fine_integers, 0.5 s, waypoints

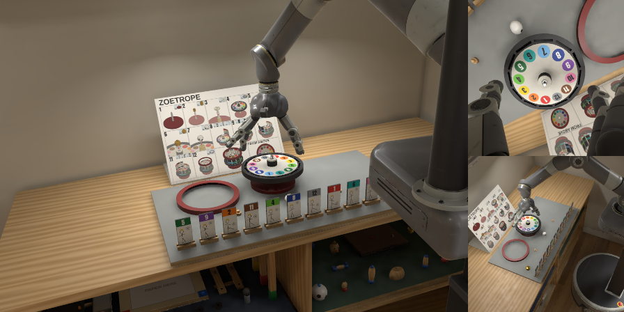R 648 244 903, -1 1 -100, 45 89 1, 152, tips 0 -91 176, 30 125 157, 0 89 178, -30 124 157. Base. Camera -548 529 1414, 91 -13 -40, -17 -98 -7
64772,24428,90259,-7311,-30406,-171,15230,0,-9119,17600,3034,12490,15685,0,8931,17796,-3034,12435,15702,0,0,0

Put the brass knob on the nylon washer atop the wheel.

60436,30791,88763,-7297,-30404,-168,11655,0,-7305,17634,3034,12426,15794,0,6532,17831,-3034,12412,15721,6,0,1
